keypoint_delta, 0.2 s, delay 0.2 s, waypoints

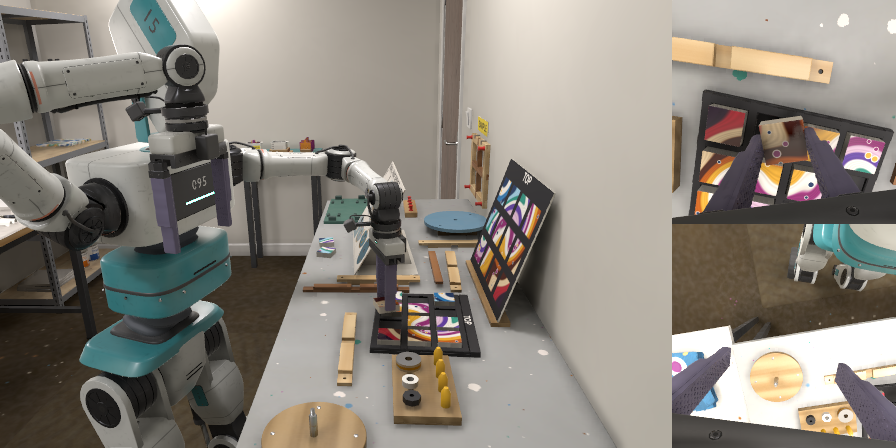R -232 265 806, 0 100 0, 39 0 92, 128. L 101 562 1134, 0 100 -1, -22 1 98, 50. Base. Camera 633, -1 31 95, 100 4 0

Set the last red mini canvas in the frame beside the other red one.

L508525484524501495476501502
